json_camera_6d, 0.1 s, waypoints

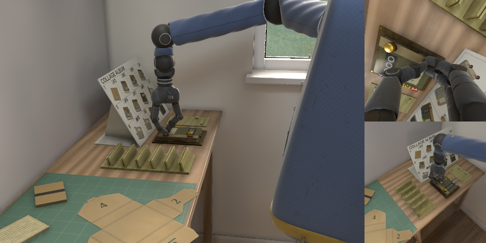R -62 27 1657, 2 93 35, -98 9 -20, 0, tips 0 -7 172, 15 9 176, -15 11 177. Base. Camera 654, -2 -94 -35
{"arm": {"position": [-0.062, 0.027, 1.657], "rotation": [0.216, 0.343, -0.914, -0.976, 0.093, -0.196], "gripper": 0.000, "thumb": [0.000, -0.007, 0.172], "index": [0.015, 0.009, 0.176], "middle": [-0.015, 0.011, 0.177]}, "base": [0.000, 0.000, 0.000]}

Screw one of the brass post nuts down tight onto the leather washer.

{"arm": {"position": [-0.061, 0.033, 1.657], "rotation": [-0.208, 0.351, -0.913, -0.978, -0.055, 0.202], "gripper": 0.000, "thumb": [0.000, 0.011, 0.163], "index": [0.015, -0.008, 0.167], "middle": [-0.015, -0.009, 0.167]}, "base": [0.000, 0.000, -0.001]}
